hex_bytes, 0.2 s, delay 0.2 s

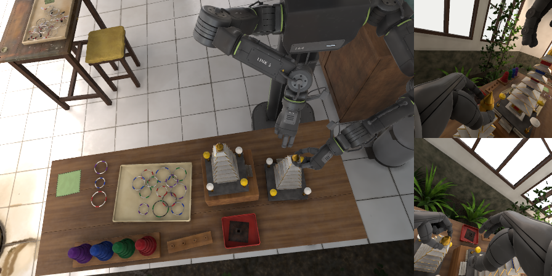R 151 829 368, 0 100 0, -32 0 -95, 43, tips 12 12 104, 20 68 105, 5 67 105, -9 34 55, -18 33 50. L 191 953 337, -77 57 28, 35 0 94, 12, tips 14 -23 104, 13 -58 104, 6 -37 53, -9 -36 47, -18 -35 43. Base. Camera 2073, -12 90 41, 99 14 0

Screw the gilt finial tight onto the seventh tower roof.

7DC7F480380080080075E8008008008008008008008008008008008008008008007CD8146BC83A7DE7CC9997F687380E8007B880780080983F80381183A804813823800800800
